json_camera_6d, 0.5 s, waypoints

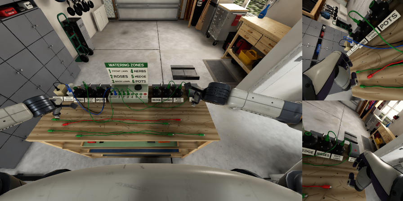R 244 3 587, -10 57 82, 37 -74 56, 10, tips 17 29 106, 18 65 107, 6 43 74, -10 40 66, -21 39 60. L -535 69 588, -40 65 65, 33 76 -56, 11, tips 18 -29 107, 17 -65 108, 7 -44 74, -10 -40 66, -21 -39 60. Base. Head 0 53. Camera 1519, 0 -60 -80
{"right": {"position": [0.244, 0.003, 0.587], "rotation": [-0.924, -0.359, 0.136, 0.370, -0.741, 0.561], "gripper": 0.010, "thumb": [0.017, 0.029, 0.106], "index": [0.018, 0.065, 0.107], "middle": [0.006, 0.043, 0.074], "ring": [-0.010, 0.040, 0.066], "little": [-0.021, 0.039, 0.060]}, "left": {"position": [-0.535, 0.069, 0.588], "rotation": [0.853, 0.009, 0.522, 0.332, 0.762, -0.556], "gripper": 0.011, "thumb": [0.018, -0.029, 0.107], "index": [0.017, -0.065, 0.108], "middle": [0.007, -0.044, 0.074], "ring": [-0.010, -0.040, 0.066], "little": [-0.021, -0.039, 0.060]}, "base": [0.000, 0.000, 0.000], "head": [-0.001, 0.926]}

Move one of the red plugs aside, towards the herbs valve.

{"right": {"position": [0.244, 0.003, 0.587], "rotation": [-0.923, -0.359, 0.136, 0.370, -0.741, 0.561], "gripper": 0.010, "thumb": [0.018, 0.029, 0.106], "index": [0.017, 0.065, 0.107], "middle": [0.006, 0.044, 0.074], "ring": [-0.010, 0.040, 0.065], "little": [-0.021, 0.039, 0.060]}, "left": {"position": [-0.572, 0.132, 0.635], "rotation": [0.600, 0.322, 0.733, 0.292, 0.765, -0.575], "gripper": 0.011, "thumb": [0.017, -0.029, 0.107], "index": [0.018, -0.064, 0.108], "middle": [0.007, -0.044, 0.074], "ring": [-0.010, -0.040, 0.066], "little": [-0.021, -0.039, 0.059]}, "base": [0.000, 0.000, 0.000], "head": [-0.001, 0.926]}
